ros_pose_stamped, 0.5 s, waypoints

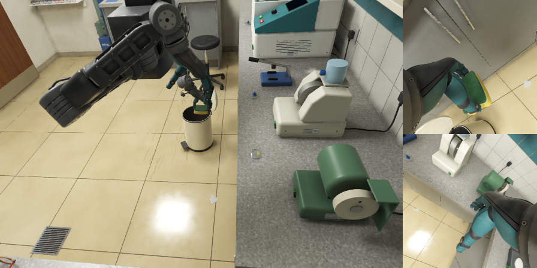R 233 -418 1246, -34 -1 -94, 94 -1 -34, 96, tips 15 -12 123, 21 106 124, 4 106 125, -13 107 122. L 139 305 668, -7 10 -99, -100 3 7, 79, tips 15 1 124, 21 -93 125, 4 -92 125, -13 -89 121. Base. Camera 394 -1097 1663, -15 75 -65, 99 12 -8
right_pose: {position: {x: 0.2333, y: -0.4176, z: 1.2461}, orientation: {x: -0.698, y: -0.694, z: 0.126, w: 0.119}}
right_gripper: {position: 0.0960}
right_thumb: {thumb_x: 0.0149, thumb_y: -0.0121, thumb_z: 0.1231}
right_index: {index_x: 0.0211, index_y: 0.1057, index_z: 0.1242}
right_middle: {middle_x: 0.0040, middle_y: 0.1063, middle_z: 0.1253}
right_ring: {ring_x: -0.0125, ring_y: 0.1067, ring_z: 0.1216}
left_pose: {position: {x: 0.1393, y: 0.3050, z: 0.6679}, orientation: {x: -0.694, y: 0.717, z: 0.058, w: 0.011}}
left_gripper: {position: 0.0785}
left_thumb: {thumb_x: 0.0148, thumb_y: 0.0011, thumb_z: 0.1238}
left_index: {index_x: 0.0209, index_y: -0.0928, index_z: 0.1253}
left_middle: {middle_x: 0.0040, middle_y: -0.0921, middle_z: 0.1252}
left_ring: {ring_x: -0.0127, ring_y: -0.0885, ring_z: 0.1214}
base: {forward: 0.0000, left: 0.0000, turn_left: 0.000}

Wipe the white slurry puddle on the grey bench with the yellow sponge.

right_pose: {position: {x: 0.2337, y: -0.4176, z: 1.2462}, orientation: {x: -0.698, y: -0.694, z: 0.126, w: 0.119}}
right_thumb: {thumb_x: 0.0149, thumb_y: -0.0120, thumb_z: 0.1231}
right_index: {index_x: 0.0211, index_y: 0.1056, index_z: 0.1243}
right_ring: {ring_x: -0.0126, ring_y: 0.1067, ring_z: 0.1216}
left_pose: {position: {x: 0.1365, y: 0.3125, z: 0.6615}, orientation: {x: -0.707, y: 0.704, z: 0.059, w: 0.011}}
left_gripper: {position: 0.0632}
left_thumb: {thumb_x: 0.0146, thumb_y: -0.0035, thumb_z: 0.1242}
left_index: {index_x: 0.0209, index_y: -0.0898, index_z: 0.1257}
left_middle: {middle_x: 0.0041, middle_y: -0.0908, middle_z: 0.1252}
left_ring: {ring_x: -0.0126, ring_y: -0.0865, ring_z: 0.1214}
